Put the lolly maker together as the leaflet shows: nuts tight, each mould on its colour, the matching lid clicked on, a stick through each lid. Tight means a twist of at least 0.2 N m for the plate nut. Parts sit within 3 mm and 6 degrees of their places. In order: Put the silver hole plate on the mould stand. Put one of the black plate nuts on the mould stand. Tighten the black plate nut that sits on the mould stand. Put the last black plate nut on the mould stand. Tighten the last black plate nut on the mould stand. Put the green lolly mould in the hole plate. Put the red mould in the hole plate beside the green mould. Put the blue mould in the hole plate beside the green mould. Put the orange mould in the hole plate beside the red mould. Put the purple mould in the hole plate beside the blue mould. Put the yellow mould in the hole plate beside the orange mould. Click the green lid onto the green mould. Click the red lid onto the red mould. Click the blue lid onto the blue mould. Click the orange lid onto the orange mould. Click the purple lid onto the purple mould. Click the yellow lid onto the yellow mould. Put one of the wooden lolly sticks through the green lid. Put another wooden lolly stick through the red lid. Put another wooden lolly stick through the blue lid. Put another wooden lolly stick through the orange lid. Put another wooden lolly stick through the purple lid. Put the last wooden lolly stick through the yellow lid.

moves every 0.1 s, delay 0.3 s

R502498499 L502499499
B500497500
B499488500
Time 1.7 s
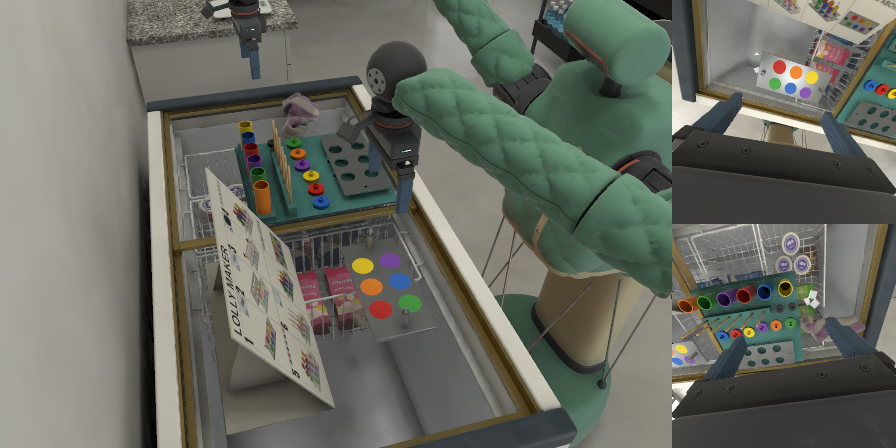C541 R447659575500600500468500595110e547599655 L522649442500600500468500595110e611613354

B498477500
R500500504 L500498504 B498466500
B497456500
B496450500
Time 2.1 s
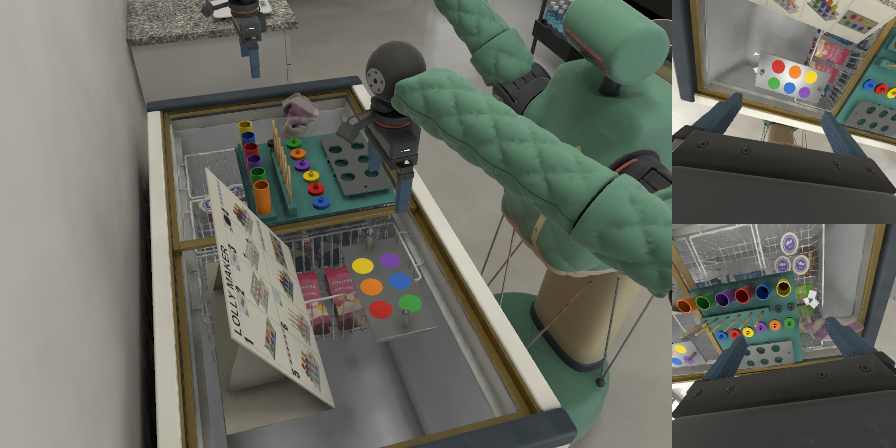C541 R447658577500600500468500595110e547599657 L522649443500600500468500595110e610613356

B496445500
B496444500
B496446500
B497453500
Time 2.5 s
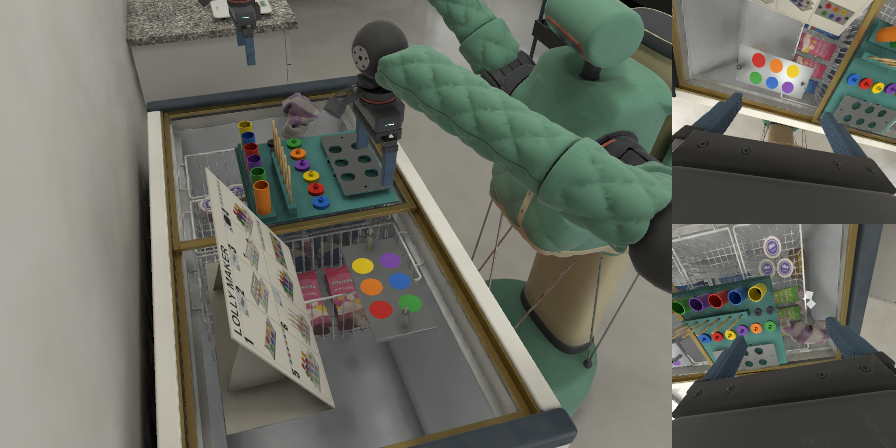C541 R442659597500600500468500595110e542599674 L517649463500600500468500595110e606613372

B497458500
B498468500
B499480499
hold
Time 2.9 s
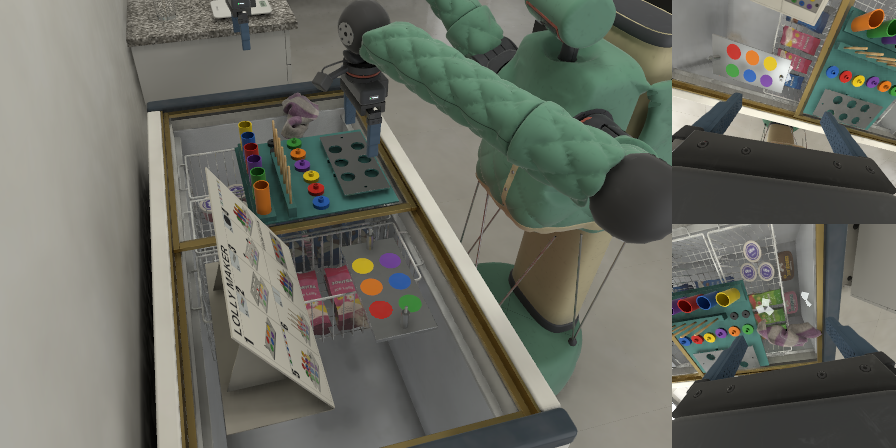C541 R437659617500600500468500595110e537598694 L511649483500600500468500595110e601614393

hold
hold
hold
hold
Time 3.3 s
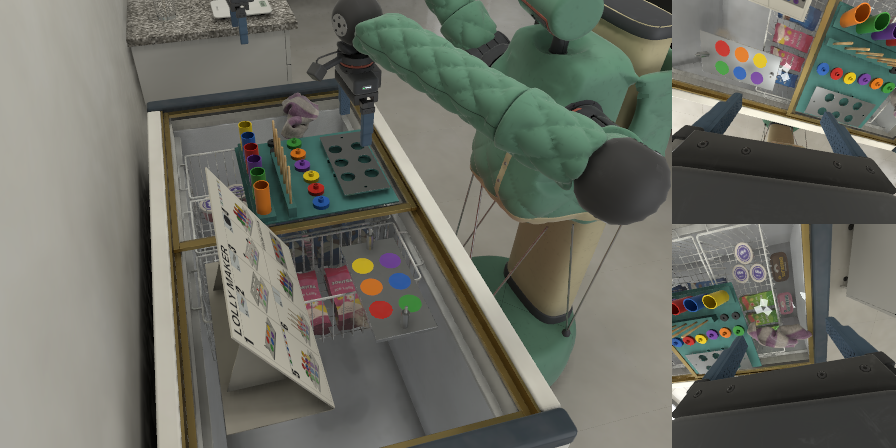C541 R435659624500600500468500595110e534598703 L509649490500600500468500595110e599614401

hold
hold
hold
R505498504 L502495499500498500460
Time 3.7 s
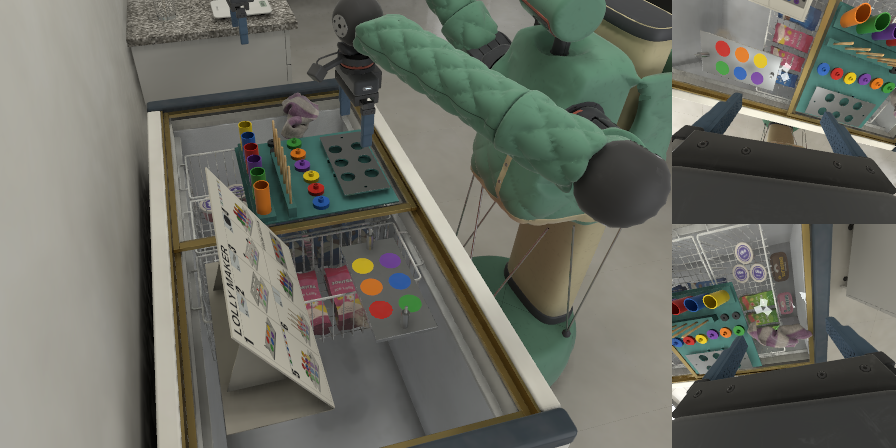C541 R435659624500600500468500595110e534599703 L509649490500600500468500595110e598613402

R509498512 L502492502500496500460
R516498526 L502489506500491500460
R522498536 L502490509500487500460
R528498546 L502491511500484500463
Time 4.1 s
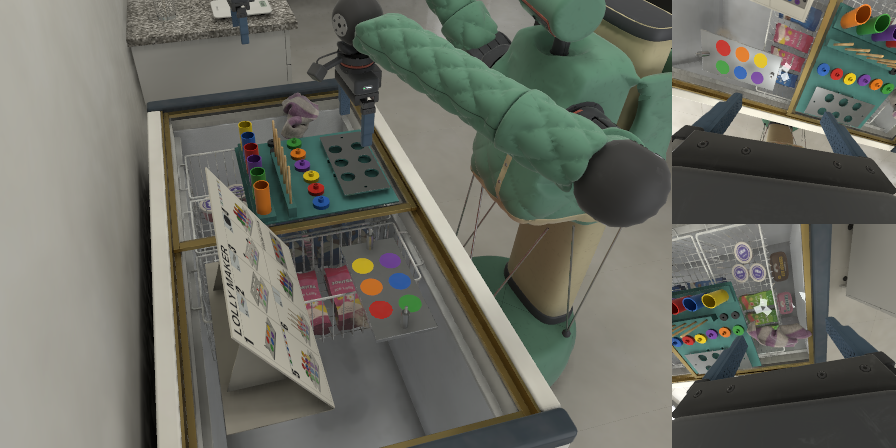C541 R436659626500600500468500595110e536599706 L510648490500600500465500594106e598612403

R529498546 L501494513500482501500e494488511
R526499541 L501498517500481500500e492486513
R521499532 L502502521500481500500e489488514
R514498521 L501510526500481500500e485489516
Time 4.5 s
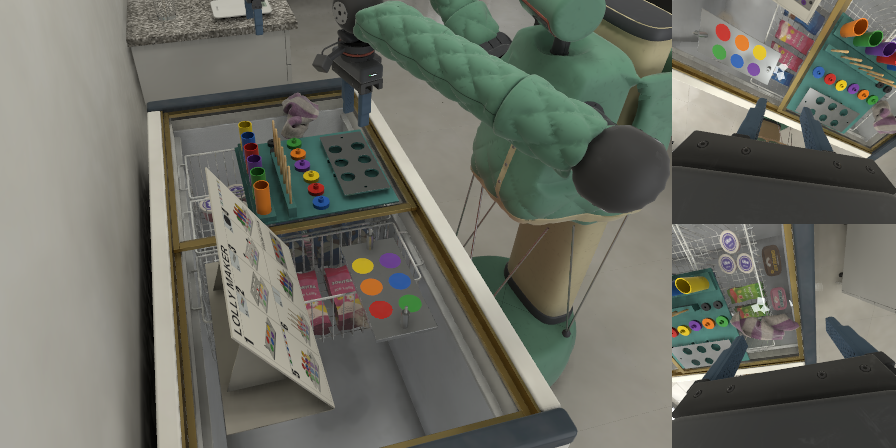C541 R446659643500600499468501595110e547608721 L510645495500600500446500584048e598608406

R509498513 L502516532500481500500e483489518
R505498505 L502523537500481500500e479489521
L502529540501481501500e476491522
L502535540501483501500e474493522
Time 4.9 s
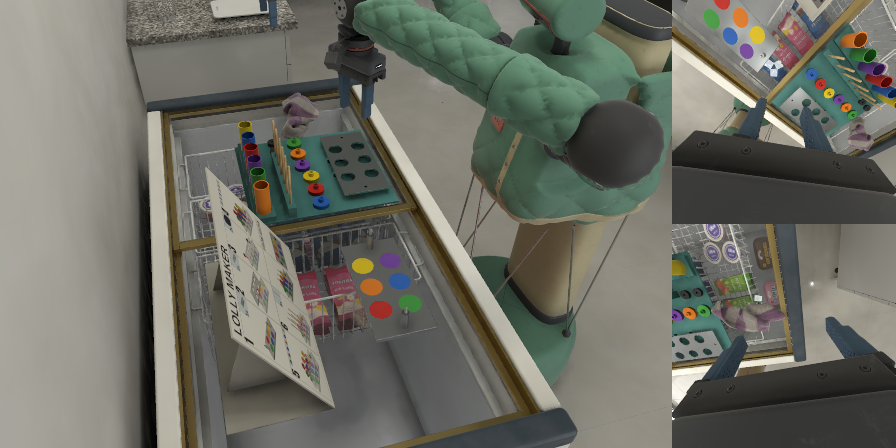C541 R452659653500600499468501595110e553614729 L510647504501600499427501568048e595604410

L503538539500483501500e471495524
L503539537500484500500e470496525
L502540537501484500500e469497527
L502540536501485500500e469498529
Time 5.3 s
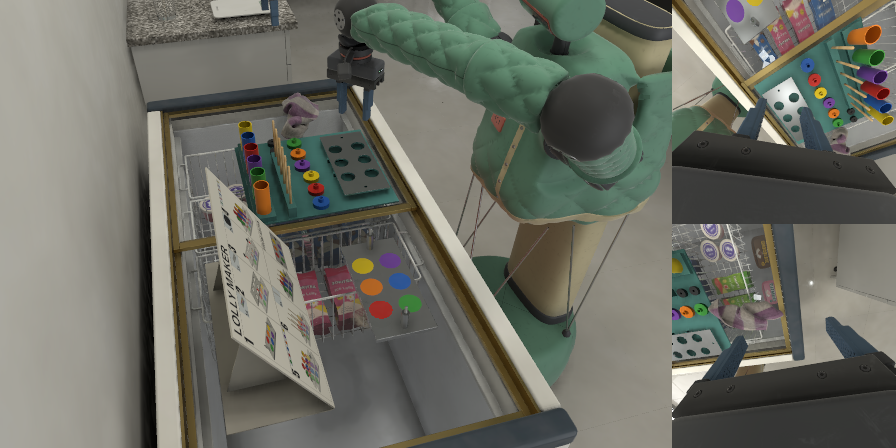C541 R453659654500600500468500595110e554615730 L510661520500600500412500547048e588599419

L503540537501484501500e468498532
L503539537500483501500e468498534
L502538536500482501500e468498536
L502536532501481500500e471499535
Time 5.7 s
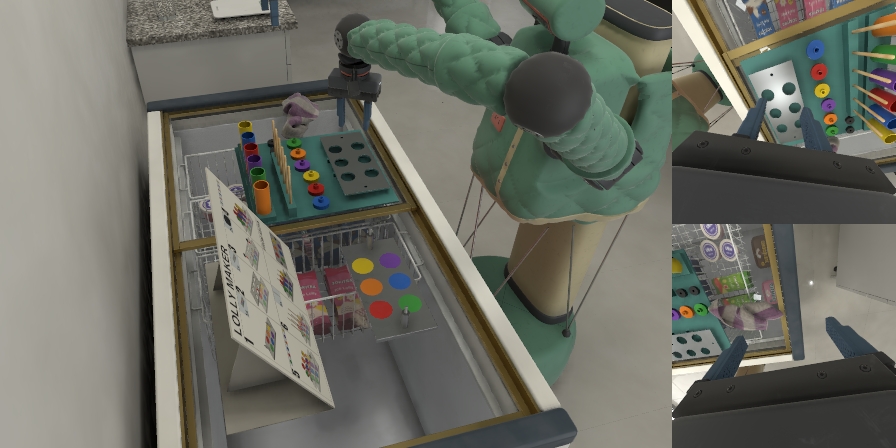C541 R453659654500600500468500595110e554615730 L511678536501600500403501526048e577596429

L502532528501481500500
L502528522501481501500
L502527519500482501500
L502526515500487500500
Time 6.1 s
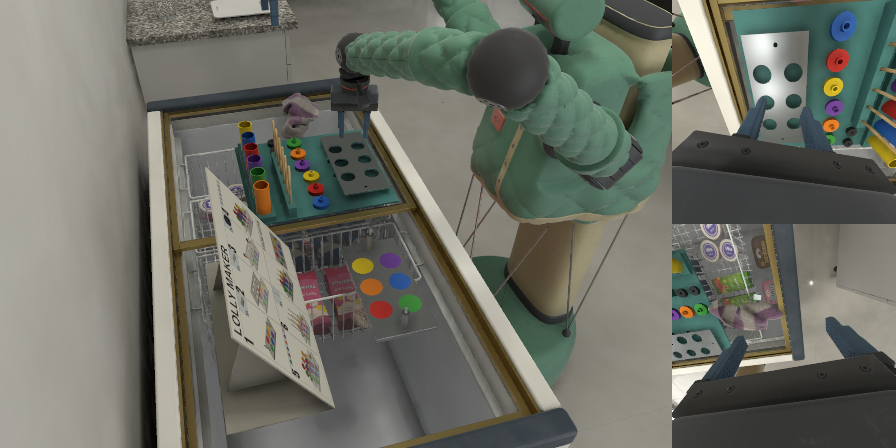C541 R453659654500600500468500595110e554615730 L511694551501600500400501499048e566594444

L502525512500492500500e482506521
L501520507
L501511503501499501500
L501504500
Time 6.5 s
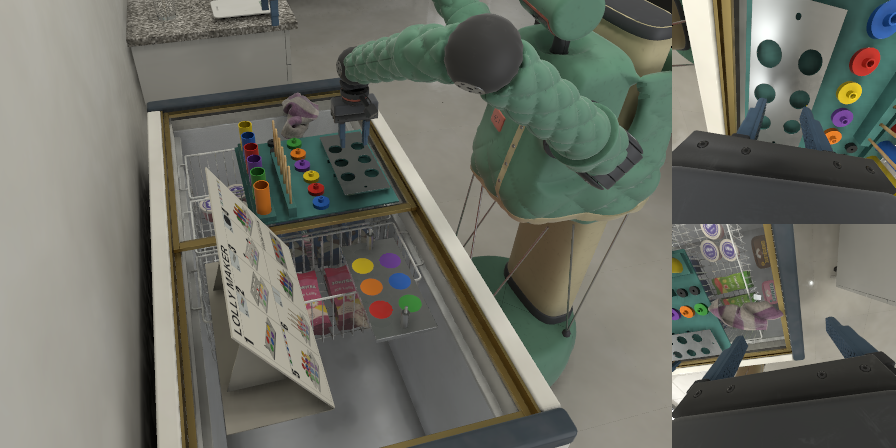C541 R453659654500600500468500595110e554615730 L512707559500600500403500476048e558593457

hold
L501499499500500500500
hold
hold
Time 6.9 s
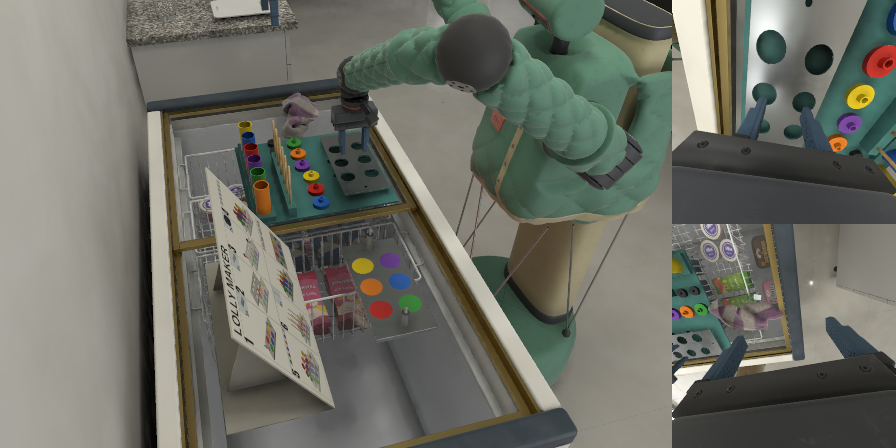C541 R453659653500600500468500595110e554615730 L512711560500600500403500475048e556594458

hold
R502497500 L502498499
R503496500 L502497499
hold
hold
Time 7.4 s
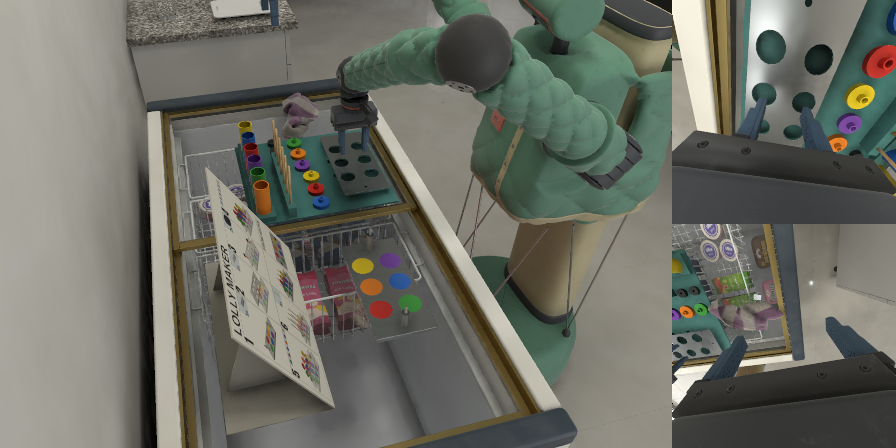C541 R453659654500600500468500595110e554615730 L512711560500600500403500475048e556594458

hold
L501505499
L501511499
L502518499
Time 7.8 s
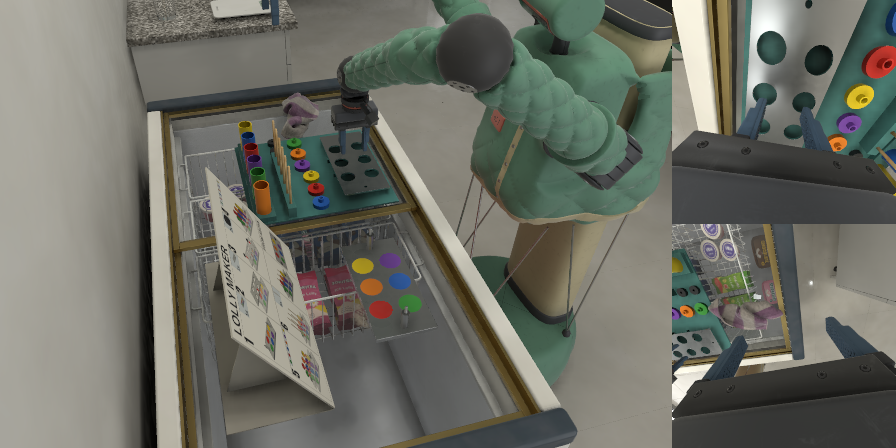C541 R453659654500600500468500595110e554615730 L512710560500600500403500475048e556594458

L502521499500499500500
L501518500e488509509
L501511500
L501505499
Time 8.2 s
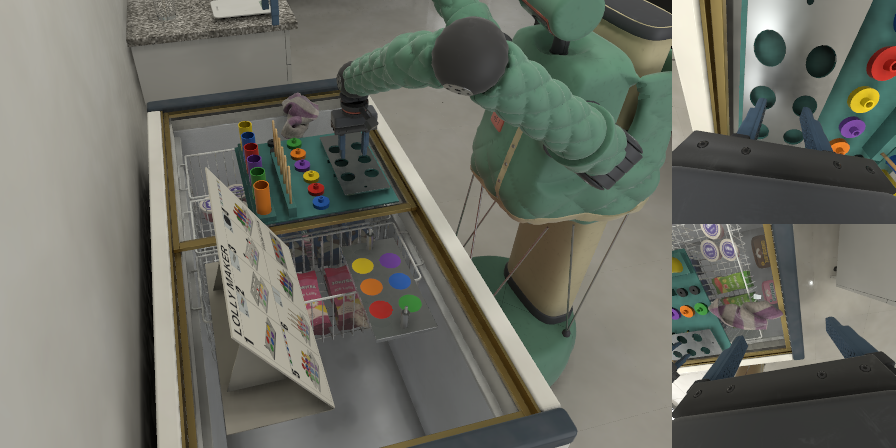C541 R453659654500600500468500595110e554615730 L512715560500600500403500475048e554596459

hold
hold
hold
L501498500500500500460
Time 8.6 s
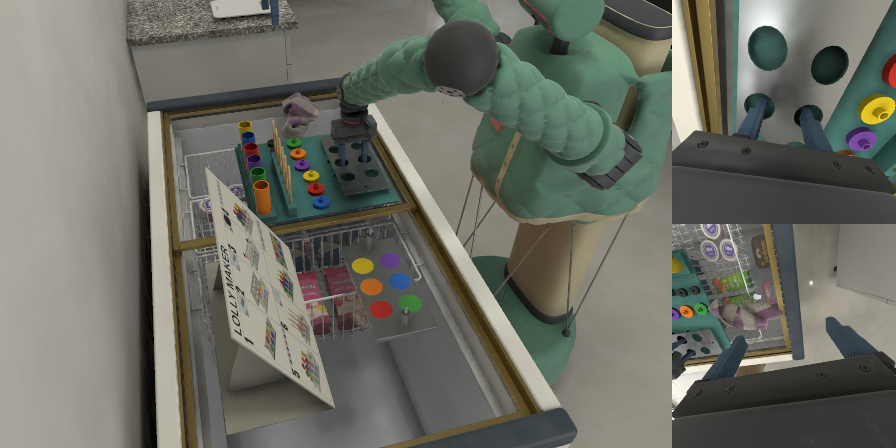C541 R453659654500600500468500595110e554615730 L512721560500600500403500474048e552598461

L502498500500500500460
L502498500500500500460
hold
L501499499500500500473
hold
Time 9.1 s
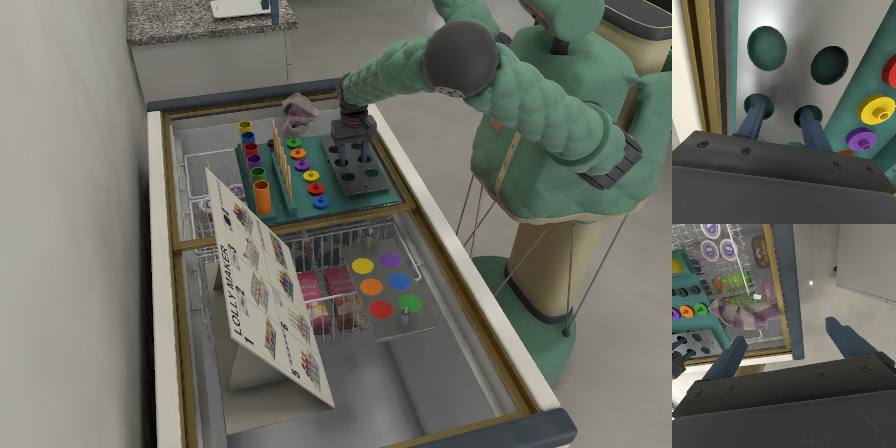C541 R453659654500600500468500595110e554615730 L512721560500600500403500474037e552598461

L501498499
L501493499
L501486497
L503476487
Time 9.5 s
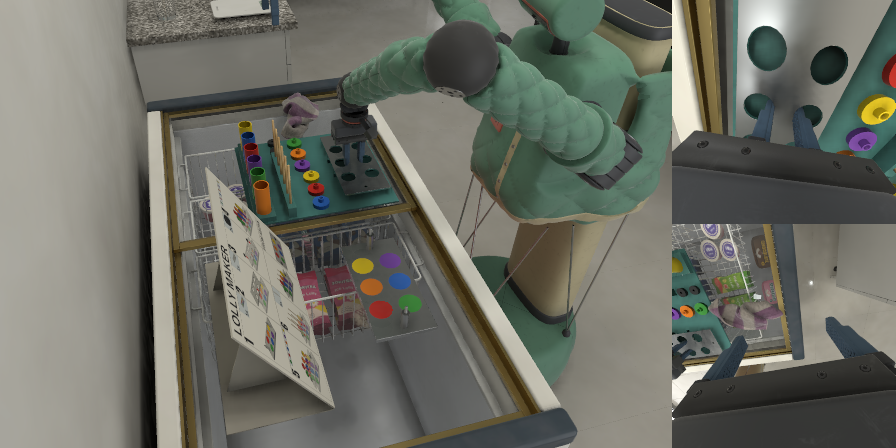C541 R453659654500600500468500595110e554615730 L512721560500600500403500474026e552598460

L505469474
L508472460e526495464
L509478450e530498459
L509485446e531503457
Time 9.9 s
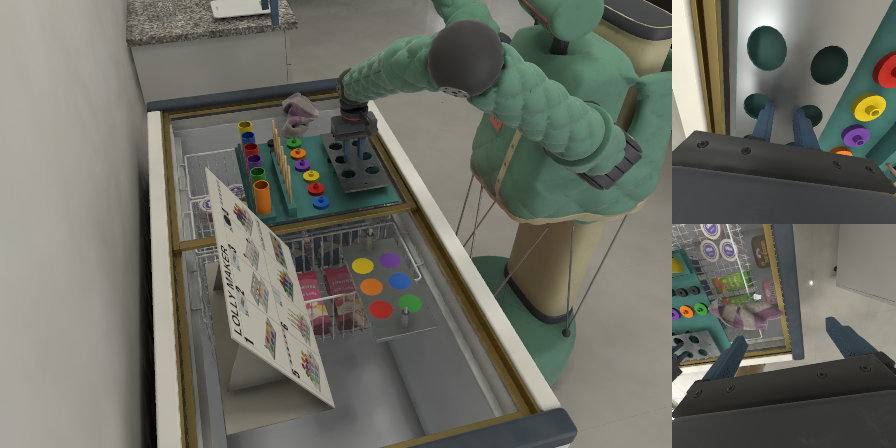C541 R453659654500600500468500595110e554615730 L512715556500600500403500474026e558595454

R501499500 L509489445e531508457
L509490444e533509457
L510490444e535510459
L510490444e536512460
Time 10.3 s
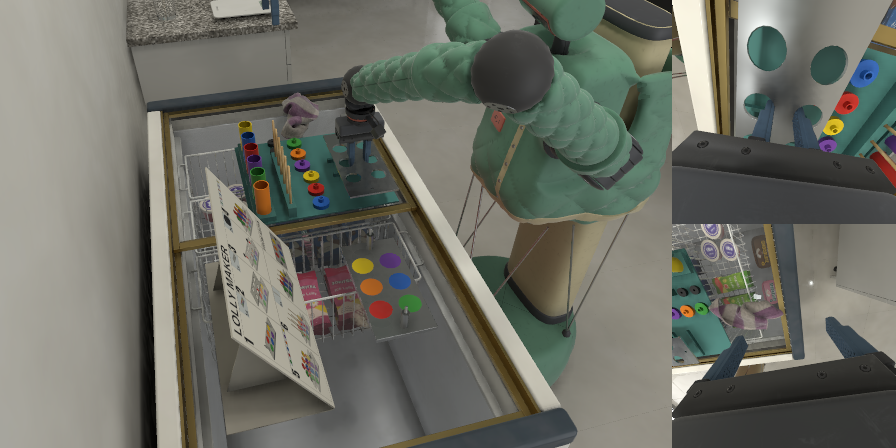C541 R453659653500600500468500595110e554615730 L515707539500600500403500474026e569594440

L510491443e537514461
L509491444e537514464
L509491443e538519464
L509491445e536534459
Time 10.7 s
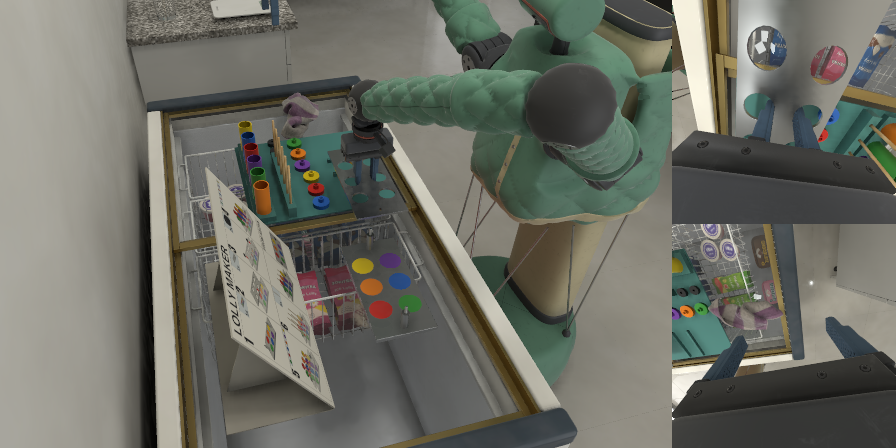C541 R453659654500600500468500595110e554615730 L519704513500600501403500474026e590599417

L510492443
L510494442
L509495442e536540466
L509500444
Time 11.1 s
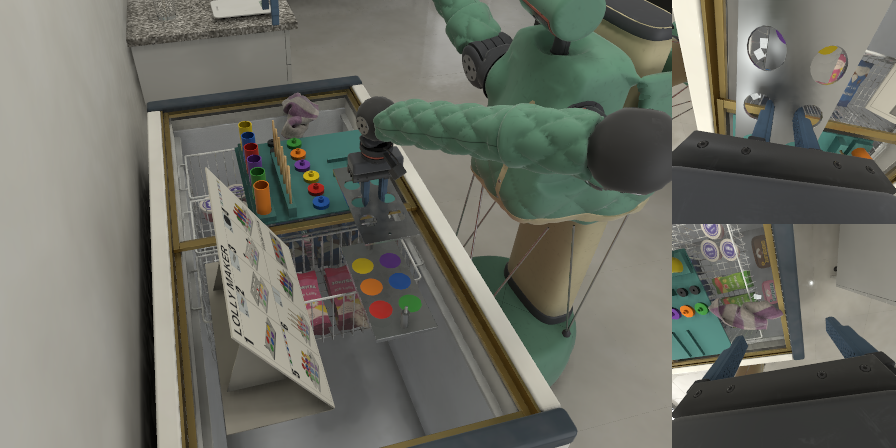C541 R453659654500600500468500595110e554615730 L522701490500600500403500474026e608611400

L509506446
L507512457
L505517470e511532486
L502515484e502526490
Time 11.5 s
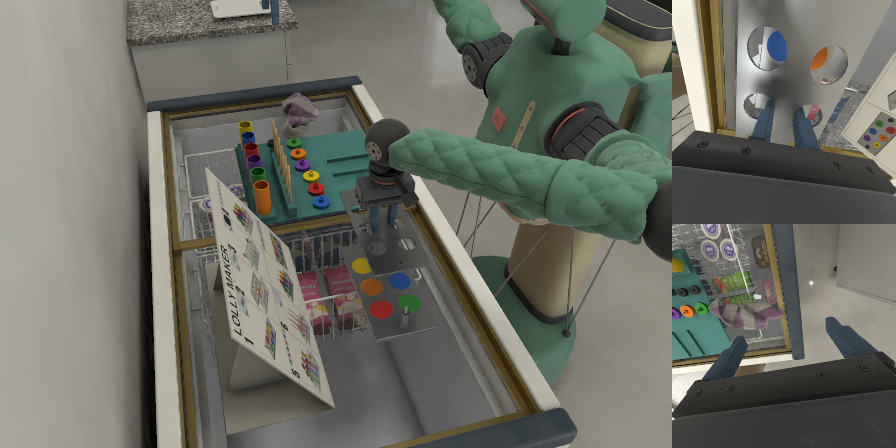C541 R453659654500600500468500595110e554615730 L525700466500600501403500474026e625626387

L502511493
L501503499
hold
L501498500
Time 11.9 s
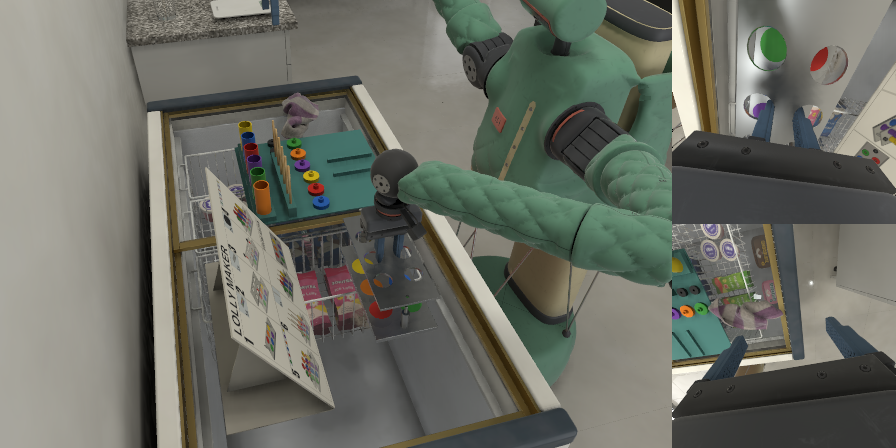C541 R453659654500600500468500595110e554616730 L527707455500600500403500474026e629635383

hold
hold
L501498499
hold
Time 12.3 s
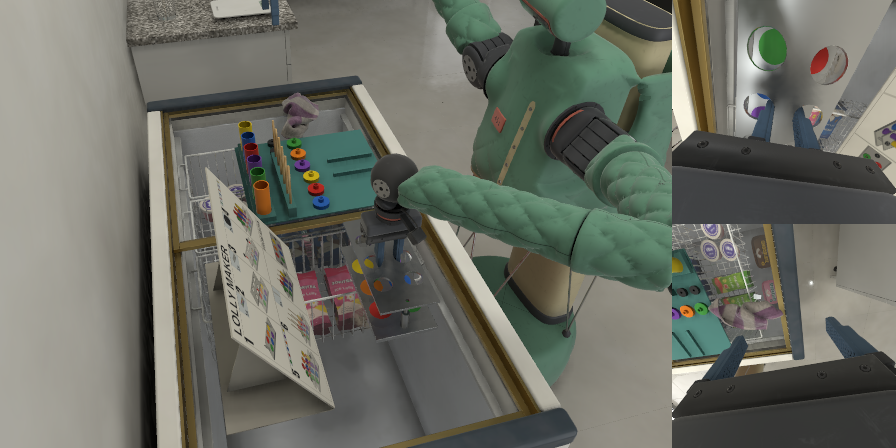C541 R453659654500600500468500595110e554616730 L527708455500600500403500474026e629636382

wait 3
L501501499
L501505499
L502507499
L502507499500500501500
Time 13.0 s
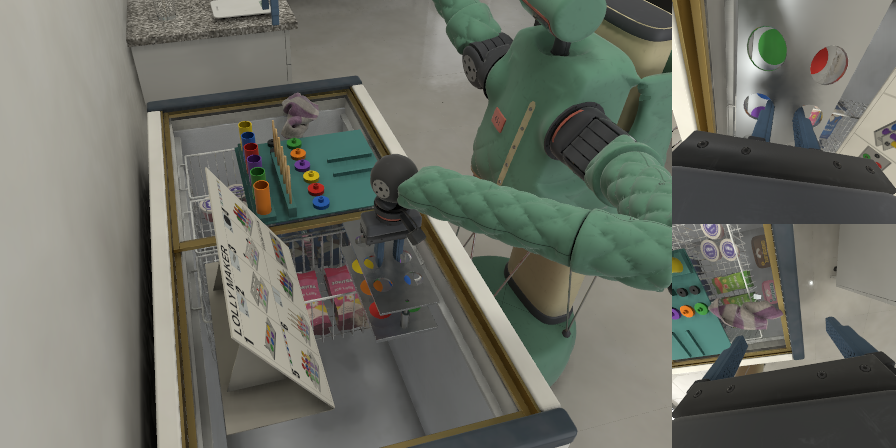C541 R453659654500600500468500595110e554616730 L527708455500600500403500474026e629636382

L501508499
L501509500
L501508500
L501506500
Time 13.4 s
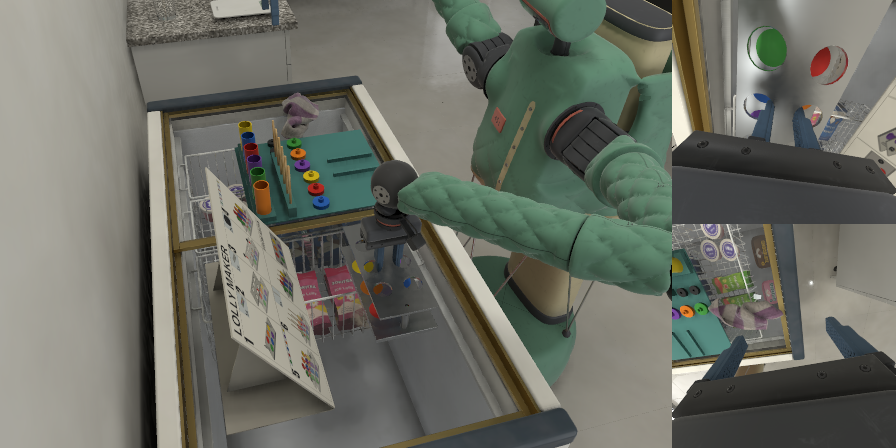C541 R453659654500600500468500595110e554616730 L527712455500600500403500474026e629637382

hold
hold
L502501500500500500512
hold
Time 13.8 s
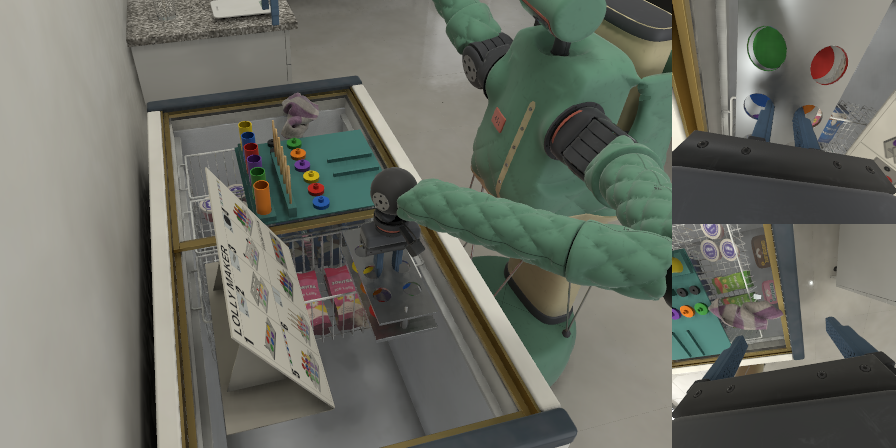C541 R453659654500600500468500595110e554616730 L527715455500600500403500474026e628639382

hold
L501500499
L501498499
L501492499e496495502
L501485501500501500500e496492503
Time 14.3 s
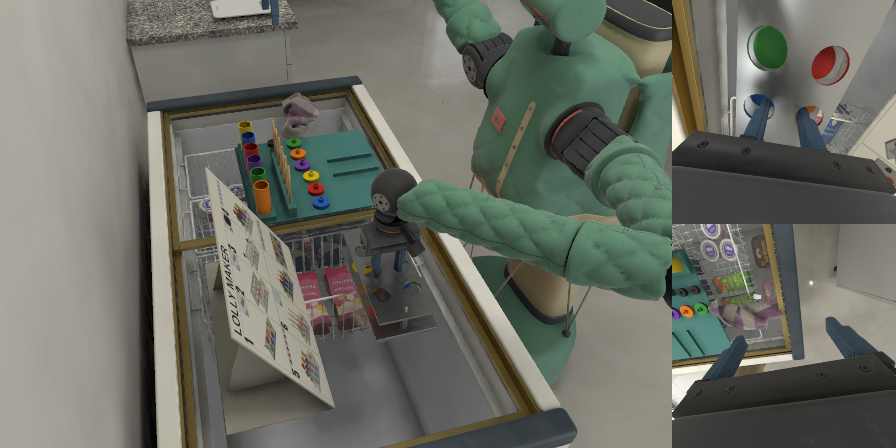C541 R453659654500600500468500595110e554616730 L527716455500600500403500474038e628639382

L497475508500503500500e490487506
L491467517500506500500e482482509
L484467529500509500500e468477515
L478473540500511500500e457474520
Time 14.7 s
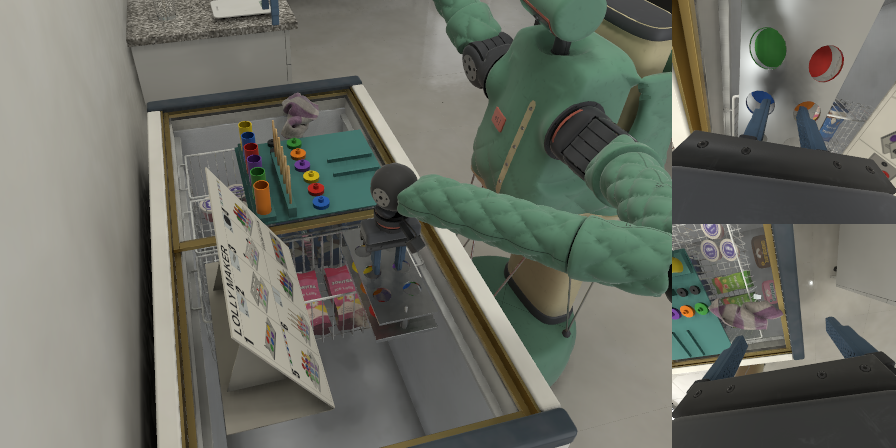C541 R453659654500600500468500595110e554615730 L526710456500600500403500476038e627636382

L475479547500510500500e449475524
L473482549500509500500e447477526
L473485549501507500500e448480528
L475488547501506501500e451484529
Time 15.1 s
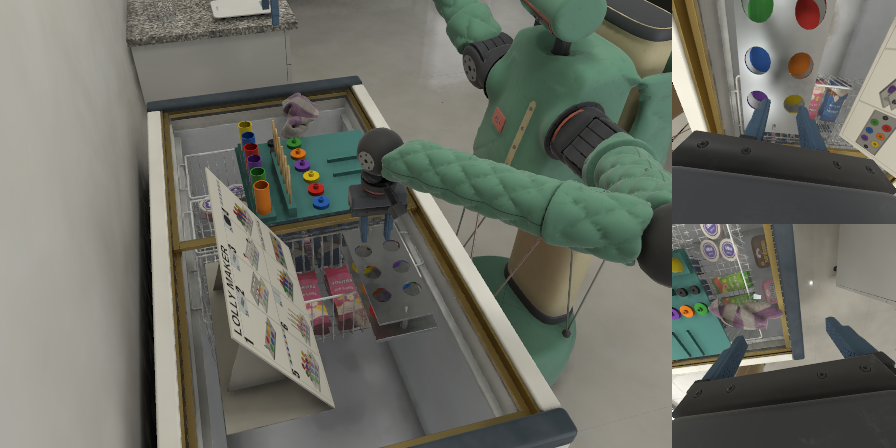C541 R453659654500600500468500595110e554615730 L519700468500600500401500488038e618628387

L475488547500505501500e451485531
L474487549500505500500e450485535
L474488548501505500500e453488536
L473488548501505501500e454491537
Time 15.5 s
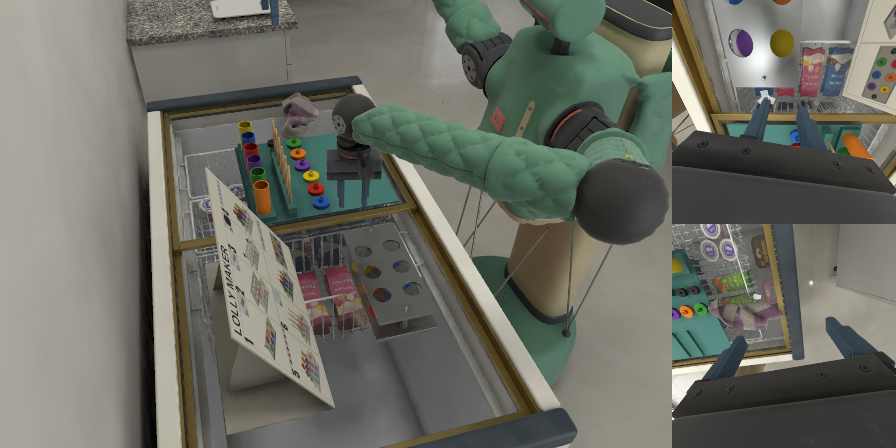C541 R453659654500600500468500595110e554615730 L506694492500600500400500499038e593617402

L473488548500505501500e455492538
L474488548500505501500e456494539
L474489548501505500500e458496541
L474488549501505500500e459497543
